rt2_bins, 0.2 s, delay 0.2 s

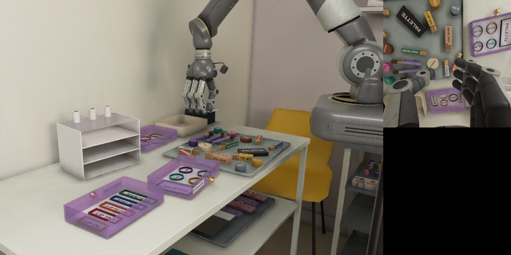R 560 -90 192, -4 6 -100, 29 96 4, 43, tips 0 -41 176, 30 25 178, 0 25 178, -30 25 178. Base. Camera 91 1086 460, 38 -88 -26, -92 -40 1

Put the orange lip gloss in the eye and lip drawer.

0 132 132 118 130 129 120 213 128 129 126 128 125 127 128 125 127 128 125 127 128 128 128
